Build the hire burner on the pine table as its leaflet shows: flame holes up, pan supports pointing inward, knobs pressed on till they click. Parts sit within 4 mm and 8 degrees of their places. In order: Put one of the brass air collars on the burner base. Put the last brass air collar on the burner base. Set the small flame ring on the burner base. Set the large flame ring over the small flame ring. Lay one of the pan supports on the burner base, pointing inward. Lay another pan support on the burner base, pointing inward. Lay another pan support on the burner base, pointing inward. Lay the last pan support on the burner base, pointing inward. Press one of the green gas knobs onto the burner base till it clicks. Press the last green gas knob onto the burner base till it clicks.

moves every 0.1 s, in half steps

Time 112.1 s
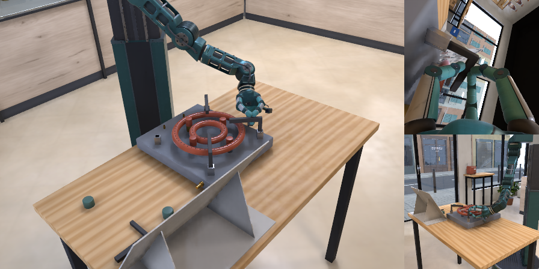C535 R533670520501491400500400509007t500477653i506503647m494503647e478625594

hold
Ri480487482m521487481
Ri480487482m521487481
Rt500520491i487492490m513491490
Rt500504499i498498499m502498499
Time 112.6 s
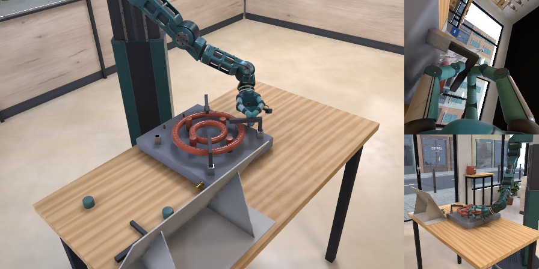C535 R533671520501491400500400509007t500477653i506503647m494503647e478625594

R501500502t500499500i501500500m499500500
Rt500499500i501501500m499501500
R501500502t500498500i502501500m498501500
R500500504t500498500i502501500m498501500
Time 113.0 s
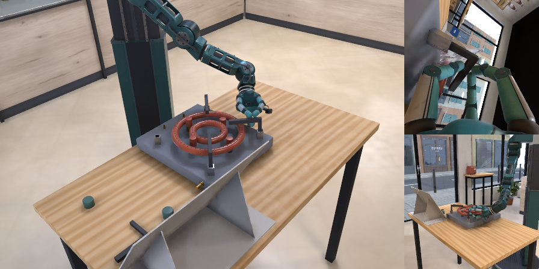C535 R533671520501491400500400509012t500474653i508504648m492504648e478624594

R500498514501500502500t500494499i510506502m490506502
R498496534503500505500i512507503m487507503
R496492543508502514500t500497499i512507503m488507503
R496482531516504530500t500501500i508505503m492505503
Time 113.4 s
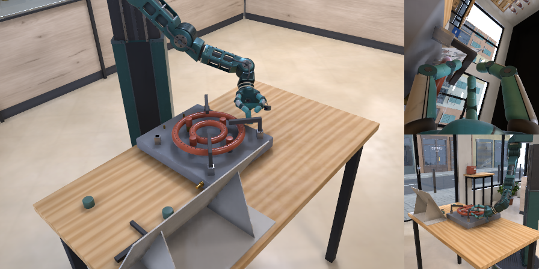C535 R533670525501493400503400507030t500469652i517510650m483510650e475628598

R495474508523504545500t500503500i505503502m495503502
R495472492527500551500
R492472479527498551500
R489472474527496551500i501501500
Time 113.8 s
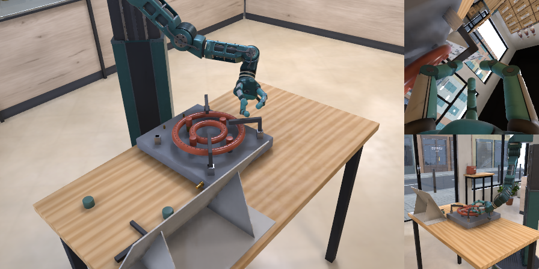C535 R532665525500512401538408489038t500472652i523513652m477513652e476627596

R485472472527494551500
R483474468527490551500
R481476465526486550500
R480478461526482550500
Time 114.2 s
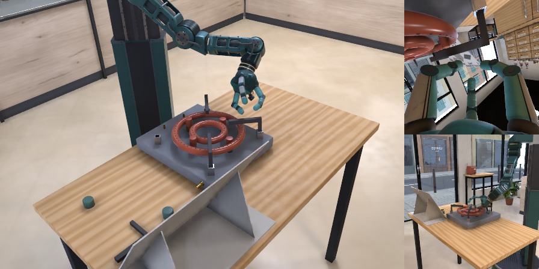C535 R528661519500530405569431478038t500472652i524514652m477513652e479623591

R477482460525480548500
R478482457525478548500
R476484458525476548500
R477484455524472546500
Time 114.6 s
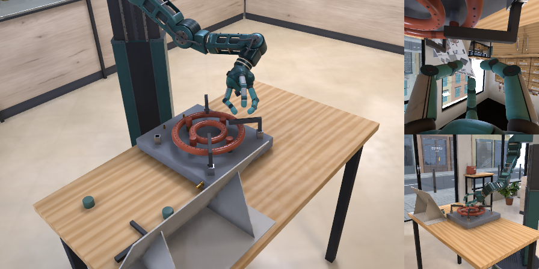C535 R524657511501547412591463481038t500472652i524514652m477513652e479620584

R477488460524472542500
R481490465519476535500
R487492475513482525500
R494496487
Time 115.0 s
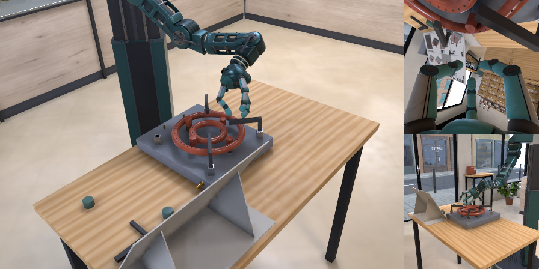C535 R520655503502560420599489494038t500472652i524514652m477513652e478618580

R499498498502498503500
R501500502
hold
hold
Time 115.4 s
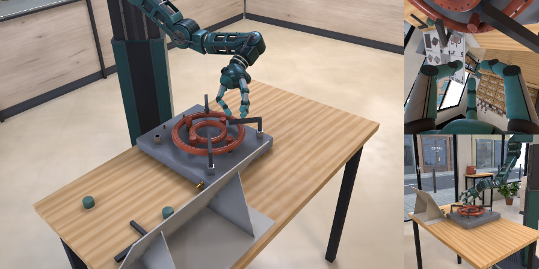C535 R520655503502560420599491495038t500472652i524514652m477513652e478618579

B500500498
B500500490
B500500478
R497500499 B500500464
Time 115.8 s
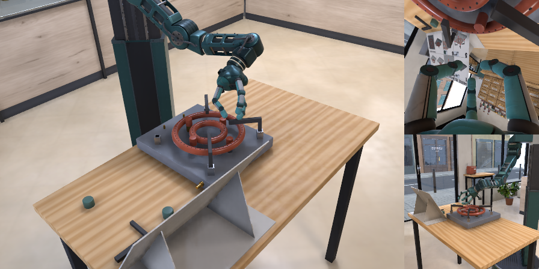C535 R515655499498560420599491491038t500472652i524514652m477513652e477618578

R496500498 B500500451
B500500441
R496500498 B500500432
B500500426
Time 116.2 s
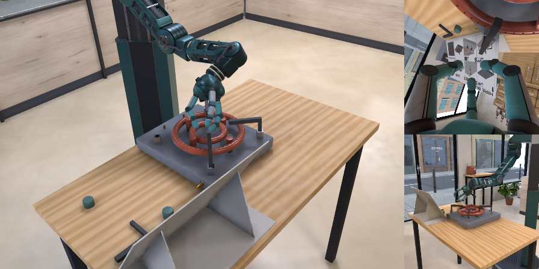C535 R490655484484560422596491474038t500472652i524514652m477513652e468618569

B500500422
B500500421
B500500421
B500500424
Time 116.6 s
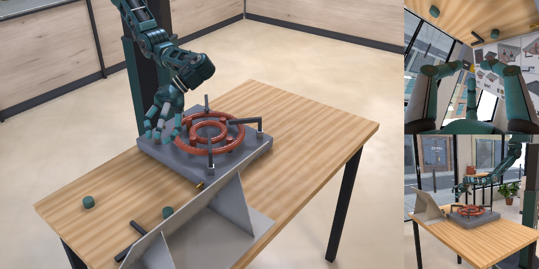C535 R455655472467560427588491453038t500472652i524514652m477513652e453618560

B500500429
B500500437
B500500448
B500500459
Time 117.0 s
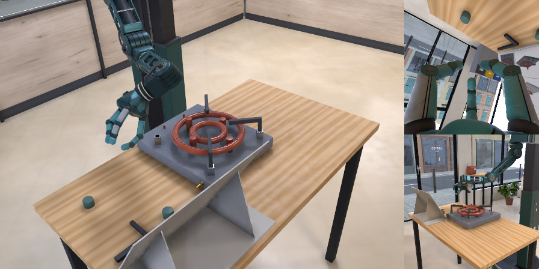C535 R428655469455560434578491439038t500472652i524514652m477513652e439618555

R503500501 B500500472
B500500485
R504498500 B504500496
B516500500
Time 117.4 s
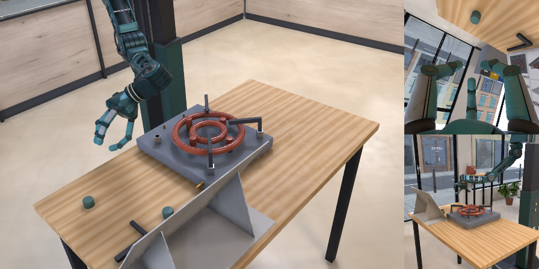C535 R421655468453560436576491436038t500472652i524514652m477513652e435618554

B531500501
B545500501
B555500501
R493506493 B560500500
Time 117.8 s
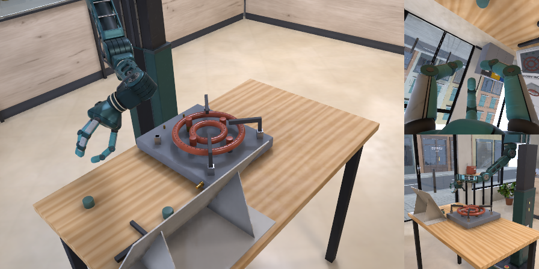C535 R409655453453560436576491436038t500472652i524514652m477513652e425618541

B560500500
B554500500
B545500500
B531500500
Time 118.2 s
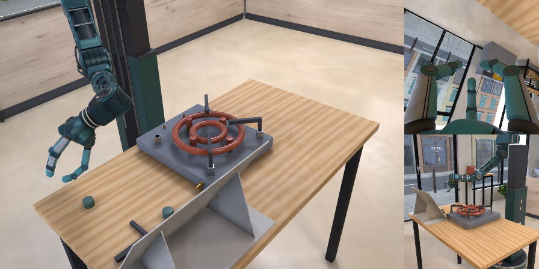C535 R396656436453561436576491435038t500472652i524514652m477513652e411618523

B516500501
B507500505
B508500515
B515500529
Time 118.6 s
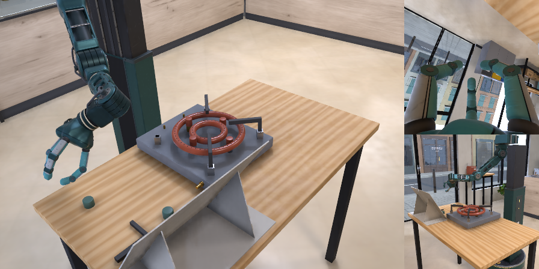C535 R398655433454560434578491438038t500472652i524514652m477513652e409618519

R501502497 B523501543
B530502555
B535502564
R501502497 B539503570
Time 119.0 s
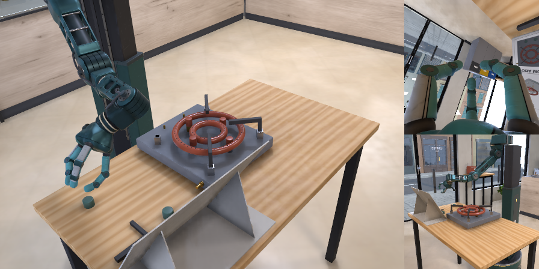C535 R417656425466561428587491451038t500472652i524514652m477513652e413618513

R504498502 B542503576
B544503579
R502500499 B543503578
R501502497500498500500 B542503576
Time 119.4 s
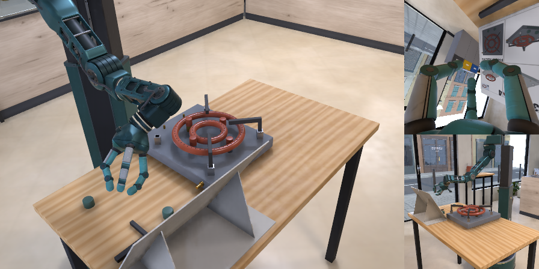C535 R446655420483560422596491472038t500472652i524514652m477513652e422618504

B540503572
B536503564
B530502554
R499498503 B524502542
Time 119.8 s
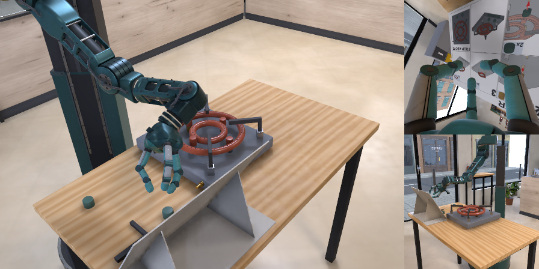C535 R469655420498560420599491490038t500472652i524514652m477513652e431618499

R497498502 B517501530
R496498500 B510501517
R496498500500502500500
hold
